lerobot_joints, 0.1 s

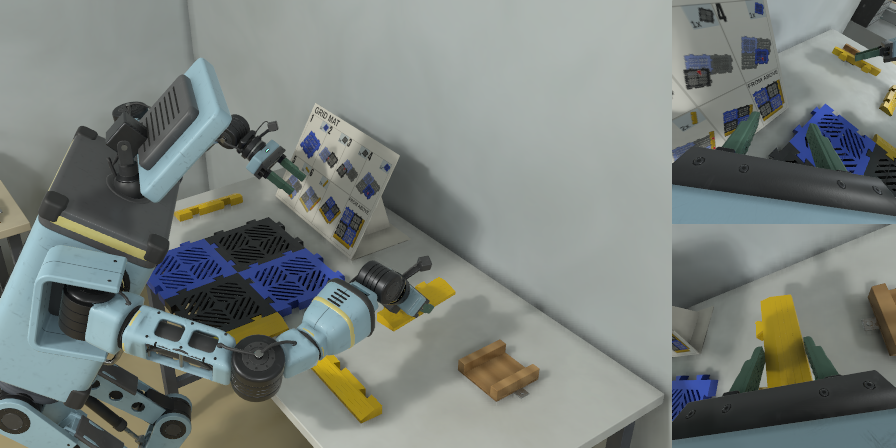R joints 104 23 -66 71 -104 51 9, 728 -50 905, 48 58 -66, 60 -77 -23, 54. L joints 119 101 -82 133 -95 39 10, 472 374 989, 74 -35 -58, -43 -90 0, 66. Torso joints 352. Base. Camera 473 -1506 1978, 5 86 -51, 100 -7 -3
{"right_j1.pos": 103.8, "right_j2.pos": 22.9, "right_j3.pos": -66.2, "right_j4.pos": 70.9, "right_j5.pos": -103.9, "right_j6.pos": 51.5, "right_j7.pos": 9.0, "right_grip.pos": 49, "left_j1.pos": 118.6, "left_j2.pos": 101.3, "left_j3.pos": -82.1, "left_j4.pos": 133.2, "left_j5.pos": -94.5, "left_j6.pos": 39.2, "left_j7.pos": 10.3, "left_grip.pos": 60, "t1.pos": 351.6, "forward.pos": 0.0, "left.pos": 0.0, "turn_left.pos": 0.0}

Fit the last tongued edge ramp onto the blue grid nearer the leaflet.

{"right_j1.pos": 103.8, "right_j2.pos": 22.7, "right_j3.pos": -66.2, "right_j4.pos": 70.5, "right_j5.pos": -103.9, "right_j6.pos": 51.4, "right_j7.pos": 8.8, "right_grip.pos": 44, "left_j1.pos": 118.5, "left_j2.pos": 101.2, "left_j3.pos": -82.1, "left_j4.pos": 133.0, "left_j5.pos": -94.6, "left_j6.pos": 39.2, "left_j7.pos": 10.3, "left_grip.pos": 60, "t1.pos": 351.6, "forward.pos": -44.9, "left.pos": 0.0, "turn_left.pos": -0.3}
